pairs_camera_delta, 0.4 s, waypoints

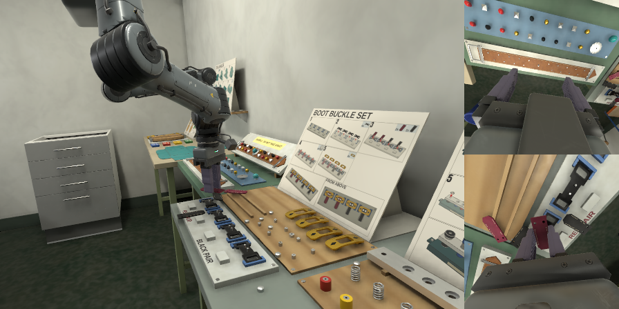R -58 95 875, 7 98 20, -51 21 -83, 27. L -94 -122 1285, 7 98 20, 33 16 -93, 94. Base. Camera 1130, -7 -98 -20

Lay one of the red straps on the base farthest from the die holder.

R: position x=-30 y=+0 z=-8 rotation rx=-2.6 ry=-35.3 rz=-7.0 grip=-9 | L: position x=+0 y=+0 z=+0 | base forward=+0 left=+0 turn_left=+0.0
